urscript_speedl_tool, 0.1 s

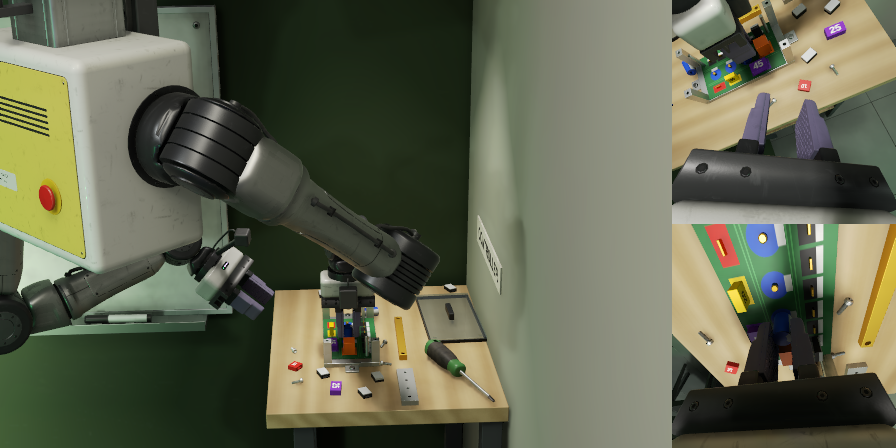R 5 843 1759, 0 100 0, 100 0 2, 16. L -150 773 1718, 78 61 -13, -42 36 -83, 29. Base. Camera 884, -1 34 94, 100 2 0

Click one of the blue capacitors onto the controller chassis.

speedl(in_tool([0.001, -0.004, 0.028, 0.01, -0.01, 0.04]), a=5) # right
rq_move(255) # right
speedl(in_tool([0.000, 0.000, 0.000, 0.00, 0.00, 0.00]), a=5) # left
rq_move(176) # left
set_base([0.000, 0.000, 0.00])
